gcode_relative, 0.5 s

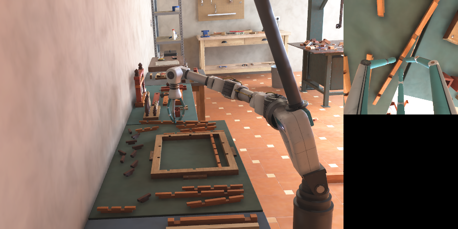R 593 -721 23, 2 -3 -100, -18 -98 3, 33, tips 0 -23 199, 20 11 199, -20 11 199. Base. Camera 549 1380 710, 3 -96 -29, -100 -1 -6

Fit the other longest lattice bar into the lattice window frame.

G91 G1 X0.1 Y-0.1 Z-4.5 A0.0 B0.0 C0.0 S27.5
M100 (thumb) 0.0 5.1 0.0
M100 (index) -4.1 -3.2 0.1
M100 (middle) 4.0 -3.2 0.1
